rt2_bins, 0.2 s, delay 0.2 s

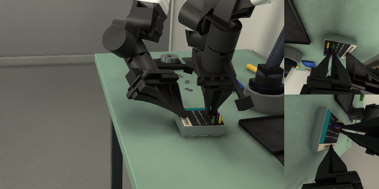R 238 82 34, -28 78 -56, -42 43 80, 0. L 182 101 44, -2 -39 -92, 100 -7 1, 9. Camera 487 815 397, -20 -90 -39, -98 20 3

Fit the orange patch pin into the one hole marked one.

0 128 128 128 128 128 128 255 128 128 129 128 128 128 255
